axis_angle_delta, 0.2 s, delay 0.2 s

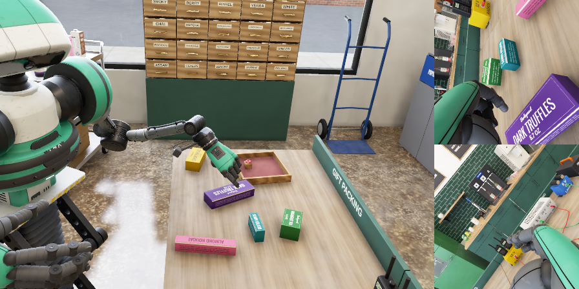R 417 -302 409, 35 93 -10, 93 -36 -10, 96, tips 15 -12 123, 21 106 124, 4 106 125, -13 107 122, -28 104 102. L 441 403 77, 30 40 -87, -80 59 0, 36, tips 15 -12 125, 15 -82 126, 6 -43 74, -10 -40 66, -22 -39 60. Base. Camera 759 -604 769, -31 83 -47, 93 37 5

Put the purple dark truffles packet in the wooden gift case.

right position: 0.0 0.0 0.0
left position: -0.1 -0.5 -0.7; rotation: 0.06 0.23 -0.97 1.4; gripper: 4.5; thumb: 0.0 0.7 0.0; index: 0.0 -0.5 -0.1; middle: 0.0 0.0 0.0; ring: 0.0 0.0 0.0; little: 0.0 0.0 0.0
base: 0.0 0.0 0.0
